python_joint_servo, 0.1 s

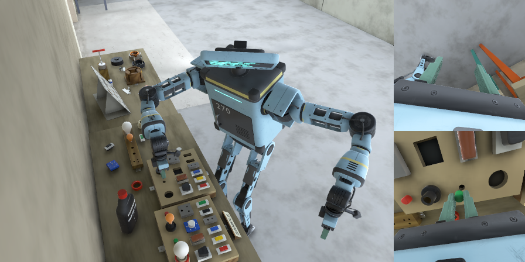R joints 98 22 -97 85 -96 80 89, 510 -93 104, -1 0 -100, 43 90 0, 18. L joints 66 106 -80 100 96 -60 97, 249 646 107, 0 1 -100, 97 24 0, 68. Torso joints 479. Base. Camera 1151 802 1258, -55 -55 -63, -70 72 -2
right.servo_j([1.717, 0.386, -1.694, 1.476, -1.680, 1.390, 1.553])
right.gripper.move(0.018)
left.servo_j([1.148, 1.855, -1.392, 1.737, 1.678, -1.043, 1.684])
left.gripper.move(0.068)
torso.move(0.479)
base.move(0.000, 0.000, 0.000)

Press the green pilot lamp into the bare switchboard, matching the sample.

right.servo_j([1.694, 0.369, -1.701, 1.454, -1.700, 1.367, 1.553])
right.gripper.move(0.000)
